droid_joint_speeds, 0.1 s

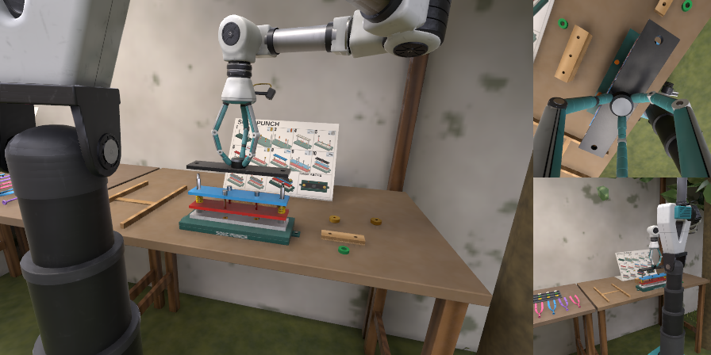R joints 64 64 -76 128 -105 90 75, 336 -208 192, 0 0 -100, -98 22 0, 34, tips 0 -24 199, 20 12 199, -20 12 199. Torso joints 488. Base. Camera -339 -275 351, 96 -1 -29, 0 -100 4

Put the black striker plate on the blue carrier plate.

[-0.01, 0.01, 0.00, 0.00, -0.01, -0.01, 0.00, 0.89, 0.000, 0.000, 0.000, 0.000, 0.000, 0.000, 0.000, 0.000, 0.000, 0.000, 0.000, 0.000, 0.00]
